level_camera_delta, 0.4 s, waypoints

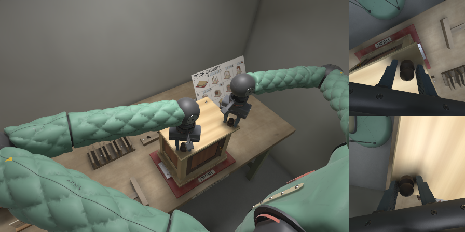R 255 689 593, 0 100 0, -84 0 54, 38. L 44 689 460, 0 100 0, -99 1 10, 38. Base. Camera 998, 1 74 67, 100 -1 0

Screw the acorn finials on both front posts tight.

R500500499499405501500 L499499500501470501500 B500501500
